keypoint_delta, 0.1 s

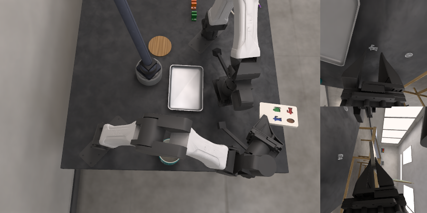R 333 808 213, 66 14 74, -8 -96 25, 8. L 225 897 360, -1 100 1, 98 1 19, 38. Camera 927, 0 95 30, 100 0 0

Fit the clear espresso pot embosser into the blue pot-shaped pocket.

R500500500500495501501505499 L500501500495501499504501500
